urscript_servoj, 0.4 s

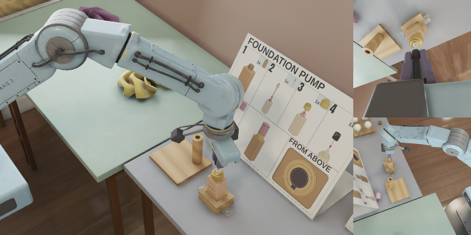R joints 34 48 -11 70 -10 74 -48, 546 -406 157, 2 0 -100, -32 -95 -1, 15. Torso joints 508. Camera 14 -963 1001, 44 58 -68, 79 -61 -1
servoj([0.5993, 0.8387, -0.1932, 1.2183, -0.1825, 1.2848, -0.8416])
rq_move(203)
set_torso([0.508])

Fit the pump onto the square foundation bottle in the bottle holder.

servoj([0.5997, 0.8521, -0.1940, 1.2083, -0.1828, 1.2896, -0.8406])
rq_move(255)
